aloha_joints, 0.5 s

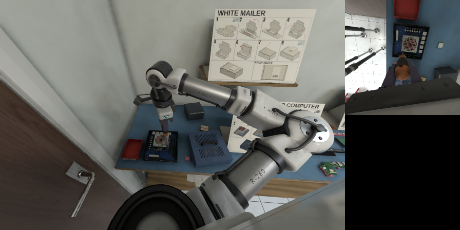R joints 82 103 -68 130 -66 98 -37, 563 -80 243, 0 -1 -100, 100 -1 0, 31. Torso joints 677. Base. Head -16 45. Camera 247 -23 621, 68 -20 -71, -28 -96 0
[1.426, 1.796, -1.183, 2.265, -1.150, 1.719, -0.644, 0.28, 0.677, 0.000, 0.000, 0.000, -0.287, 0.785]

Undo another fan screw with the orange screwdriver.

[1.431, 1.784, -1.188, 2.279, -1.160, 1.725, -1.832, 0.20, 0.676, 0.000, 0.000, 0.000, -0.285, 0.785]
